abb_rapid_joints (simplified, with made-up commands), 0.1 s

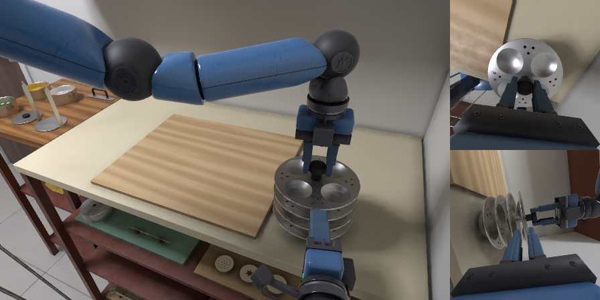R joints 12 9 73 94 -67 -9, 604 -119 130, 58 81 1, -1 0 100, 17. L joints -22 56 41 0 -97 -109, 672 -25 164, -1 1 -100, 76 -65 -1, 32. Torso joints 777. Base. Camera 330 -400 550, 30 76 -57, 91 -41 -7
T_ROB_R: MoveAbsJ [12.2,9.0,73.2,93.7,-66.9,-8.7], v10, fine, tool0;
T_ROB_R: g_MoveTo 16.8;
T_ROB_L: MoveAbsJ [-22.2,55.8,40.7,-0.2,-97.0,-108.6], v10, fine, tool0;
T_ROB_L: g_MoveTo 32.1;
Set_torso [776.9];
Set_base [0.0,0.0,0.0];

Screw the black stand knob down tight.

T_ROB_R: MoveAbsJ [12.2,9.1,73.1,93.7,-66.9,-8.8], v10, fine, tool0;
T_ROB_L: MoveAbsJ [-22.3,55.9,40.5,-0.3,-96.7,-134.1], v10, fine, tool0;
T_ROB_L: g_MoveTo 0.4;
Set_base [-0.1,-0.1,0.0];
